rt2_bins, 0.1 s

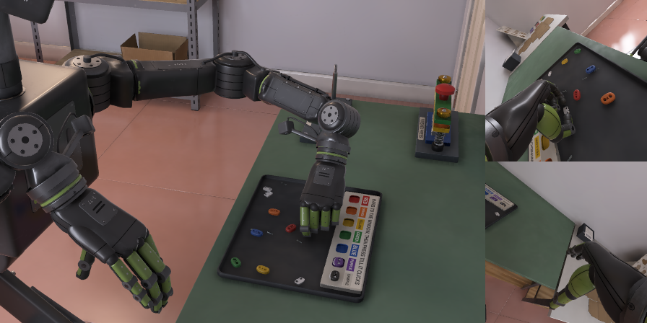R 384 -274 211, 0 0 -100, 100 0 0, 96, tips 15 -12 123, 21 106 124, 4 106 125, -13 107 122, -28 104 102. L 529 189 1, 1 -3 -100, 1 100 -3, 11, tips 17 -29 107, 18 -65 108, 6 -43 74, -10 -40 66, -21 -39 60. Base. Camera 745 -843 789, -28 81 -52, 94 33 0

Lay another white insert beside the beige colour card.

0 128 128 128 128 128 128 0 128 128 128 128 128 128 128 128 128 128 128 128 128 128 128 128 128 128 128 128 128 238 128 124 128 128 132 128 128 128 128 128 128 128 128 128 128 128 128 128
